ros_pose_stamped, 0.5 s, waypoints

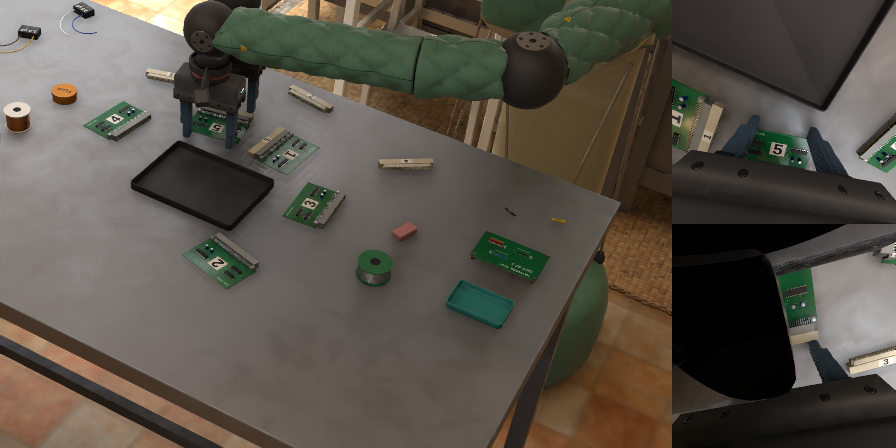R 694 -353 17, -1 0 -100, 28 -96 0, 66. L 791 -325 13, -1 0 -100, 28 -96 0, 66. Camera 2033 611 1153, -67 -36 -65, -54 83 10
right_pose: {position: {x: 0.6936, y: -0.3535, z: 0.0175}, orientation: {x: -0.990, y: -0.140, z: 0.004, w: 0.001}}
right_gripper: {position: 0.0664}
left_pose: {position: {x: 0.7915, y: -0.3255, z: 0.0131}, orientation: {x: -0.990, y: -0.140, z: 0.005, w: 0.000}}
left_gripper: {position: 0.0665}

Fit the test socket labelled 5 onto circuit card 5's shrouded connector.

right_pose: {position: {x: 0.6910, y: -0.3553, z: 0.0189}, orientation: {x: -0.991, y: -0.133, z: 0.000, w: 0.001}}
right_gripper: {position: 0.0663}
left_pose: {position: {x: 0.7922, y: -0.3285, z: 0.0149}, orientation: {x: -0.991, y: -0.133, z: 0.011, w: 0.001}}
